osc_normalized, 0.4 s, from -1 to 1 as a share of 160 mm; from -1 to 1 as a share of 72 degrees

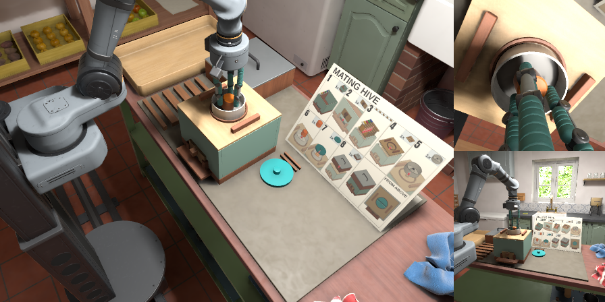R 520 -117 234, 0 0 -100, 98 -22 0, 39. Camera 85 -747 942, 35 52 -78, 83 -56 0

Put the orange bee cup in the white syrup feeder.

[-0.001, 0.000, -0.063, 0.000, 0.000, 0.000, 0.48]
